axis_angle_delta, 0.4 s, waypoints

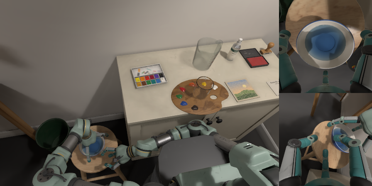R 312 387 545, 10 83 -55, 99 -10 3, 49, tips 0 -33 147, 28 16 147, -28 16 146. L 419 470 513, 0 -1 -100, 33 -94 1, 142, tips 0 97 137, 84 -48 138, -84 -48 137. Camera 24 279 1563, 55 -12 -83, -19 -98 2

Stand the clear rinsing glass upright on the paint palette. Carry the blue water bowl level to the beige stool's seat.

right position: 0.0 0.0 0.0; gripper: 4.9; thumb: 0.0 0.0 0.0; index: 0.0 0.0 0.0; middle: 0.0 0.0 0.0
left position: 0.2 0.3 2.8; rotation: 0.97 0.26 0.00 0.5; thumb: 0.0 0.0 0.0; index: 0.0 0.0 0.0; middle: 0.0 0.0 0.0
